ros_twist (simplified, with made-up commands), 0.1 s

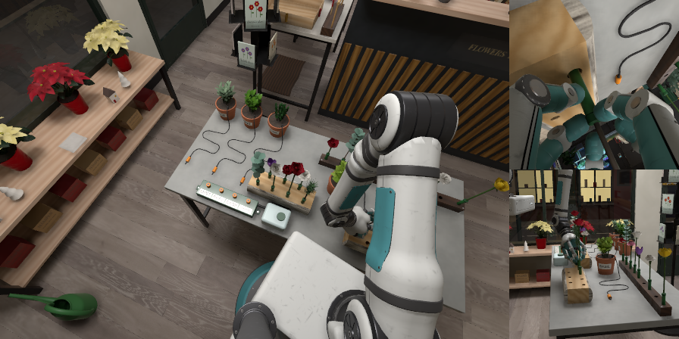R 425 -6 118, 44 -57 -69, 38 -58 72, 40, tips 0 -28 147, 11 -2 142, 17 23 147, -17 23 147, -13 -3 143. Base. Camera -4 225 993, 39 26 -88, 56 -83 0

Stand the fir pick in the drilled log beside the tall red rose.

twist: {linear: {x: -0.001, y: 0.006, z: -0.039}, angular: {x: 0.00, y: 0.00, z: 0.00}}
gripper: {position: 0.041}
thumb: {thumb_x: 0.000, thumb_y: 0.000, thumb_z: 0.000}
index: {index_x: 0.000, index_y: 0.000, index_z: 0.000}
middle: {middle_x: 0.000, middle_y: 0.000, middle_z: 0.000}
ring: {ring_x: 0.000, ring_y: 0.000, ring_z: 0.000}
little: {little_x: 0.000, little_y: 0.000, little_z: 0.000}
cmd_vel: {linear: {x: 0.000, y: 0.000}, angular: {z: 0.00}}
